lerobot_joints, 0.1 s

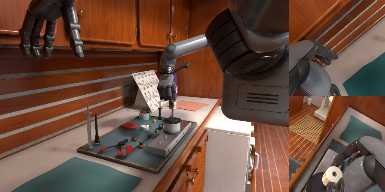R joints 84 95 -89 127 137 -60 -58, 390 -203 179, -22 -2 -98, -6 100 -1, 13, tips 17 26 123, 25 67 124, 6 45 63, -14 42 57. L joints 61 138 -39 141 114 -54 35, 429 335 397, 0 0 -100, -100 0 0, 96, tips 17 13 122, 29 -106 123, 6 -107 125, -18 -107 121. Torso joints 763. Base. Camera 48 630 390, 49 -85 -20, -87 -50 -1
{"right_j1.pos": 83.9, "right_j2.pos": 94.5, "right_j3.pos": -89.4, "right_j4.pos": 126.6, "right_j5.pos": 136.7, "right_j6.pos": -60.1, "right_j7.pos": -57.8, "right_grip.pos": 14, "right_thumb_x.pos": 16.7, "right_thumb_y.pos": 26.4, "right_thumb_z.pos": 123.5, "right_index_x.pos": 25.3, "right_index_y.pos": 67.1, "right_index_z.pos": 124.4, "right_middle_x.pos": 5.6, "right_middle_y.pos": 45.1, "right_middle_z.pos": 63.1, "right_ring_x.pos": -13.5, "right_ring_y.pos": 42.4, "right_ring_z.pos": 56.8, "left_j1.pos": 61.3, "left_j2.pos": 138.2, "left_j3.pos": -39.2, "left_j4.pos": 141.2, "left_j5.pos": 113.9, "left_j6.pos": -53.7, "left_j7.pos": 35.0, "left_grip.pos": 100, "left_thumb_x.pos": 16.9, "left_thumb_y.pos": 12.6, "left_thumb_z.pos": 122.0, "left_index_x.pos": 29.1, "left_index_y.pos": -106.0, "left_index_z.pos": 123.5, "left_middle_x.pos": 5.6, "left_middle_y.pos": -106.9, "left_middle_z.pos": 124.6, "left_ring_x.pos": -18.0, "left_ring_y.pos": -107.0, "left_ring_z.pos": 121.0, "t1.pos": 762.9, "forward.pos": 0.0, "left.pos": 0.0, "turn_left.pos": 0.0}

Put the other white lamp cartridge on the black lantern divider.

{"right_j1.pos": 83.5, "right_j2.pos": 94.2, "right_j3.pos": -89.6, "right_j4.pos": 126.5, "right_j5.pos": 136.3, "right_j6.pos": -59.5, "right_j7.pos": -58.0, "right_grip.pos": 0, "right_thumb_x.pos": 20.4, "right_thumb_y.pos": 40.9, "right_thumb_z.pos": 120.1, "right_index_x.pos": 24.4, "right_index_y.pos": 52.9, "right_index_z.pos": 120.3, "right_middle_x.pos": 5.6, "right_middle_y.pos": 45.1, "right_middle_z.pos": 63.0, "right_ring_x.pos": -13.4, "right_ring_y.pos": 42.0, "right_ring_z.pos": 57.1, "left_j1.pos": 61.3, "left_j2.pos": 138.2, "left_j3.pos": -39.2, "left_j4.pos": 141.2, "left_j5.pos": 113.8, "left_j6.pos": -53.7, "left_j7.pos": 35.0, "left_grip.pos": 100, "left_thumb_x.pos": 16.9, "left_thumb_y.pos": 12.6, "left_thumb_z.pos": 122.0, "left_index_x.pos": 29.1, "left_index_y.pos": -106.0, "left_index_z.pos": 123.5, "left_middle_x.pos": 5.6, "left_middle_y.pos": -106.9, "left_middle_z.pos": 124.6, "left_ring_x.pos": -18.0, "left_ring_y.pos": -107.0, "left_ring_z.pos": 121.0, "t1.pos": 762.9, "forward.pos": 0.0, "left.pos": 0.0, "turn_left.pos": 0.0}
